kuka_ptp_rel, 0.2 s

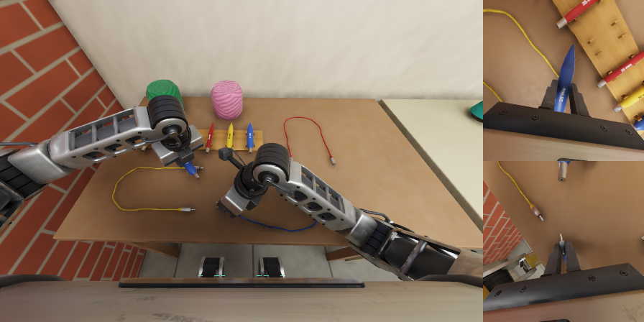R joints 23 15 -54 124 -136 96 15, 270 45 33, -2 47 -88, 84 -47 -27, 10. L joints 55 41 -68 118 -129 104 107, 404 174 52, 21 17 -96, 63 -78 0, 23. Torso joints 388. Base. Head 0 54. Camera 113 0 452, 59 0 -81, 0 -100 0

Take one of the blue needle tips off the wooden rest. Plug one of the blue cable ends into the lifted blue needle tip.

R: PTP_REL {A1 -0.23, A2 -0.68, A3 -0.37, A4 -0.77, A5 -1.15, A6 -0.23, A7 1.26}
R: GRIP(0.0)
L: PTP_REL {A1 2.30, A2 0.47, A3 -5.33, A4 3.55, A5 2.35, A6 0.83, A7 13.59}
L: GRIP(0.0)
SET_torso({t1 -1.1})
